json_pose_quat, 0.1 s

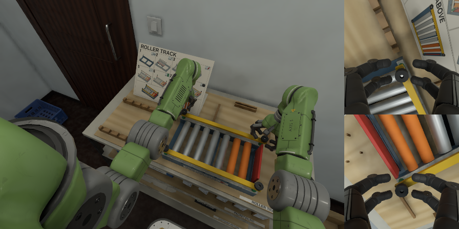R 593 -179 992, -8 4 -100, 47 88 0, 37, tips 19 -27 131, 18 26 131, -18 27 131, -18 -26 130. L 616 207 988, 4 7 -100, 91 -42 1, 37, tips 19 27 130, 18 -26 130, -18 -26 130, -18 26 131. Base. Head 24 52. Camera 104 31 1640, 56 25 -79, 41 -91 0
{"right": {"position": [0.593, -0.179, 0.992], "rotation": [0.041, -0.242, -0.969, -0.011], "gripper": 0.037, "thumb": [0.019, -0.027, 0.131], "index": [0.018, 0.026, 0.131], "middle": [-0.018, 0.027, 0.131], "ring": [-0.018, -0.026, 0.130]}, "left": {"position": [0.616, 0.207, 0.988], "rotation": [0.020, -0.843, -0.537, -0.036], "gripper": 0.037, "thumb": [0.019, 0.027, 0.130], "index": [0.018, -0.026, 0.130], "middle": [-0.018, -0.026, 0.130], "ring": [-0.018, 0.026, 0.131]}, "base": [0.000, 0.000, 0.000], "head": [0.420, 0.907]}

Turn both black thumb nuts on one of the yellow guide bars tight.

{"right": {"position": [0.590, -0.188, 0.992], "rotation": [0.043, 0.021, -0.999, 0.001], "thumb": [0.019, -0.026, 0.131], "middle": [-0.018, 0.026, 0.130], "ring": [-0.018, -0.027, 0.130]}, "left": {"position": [0.607, 0.210, 0.988], "rotation": [0.033, -0.672, -0.739, -0.030]}}
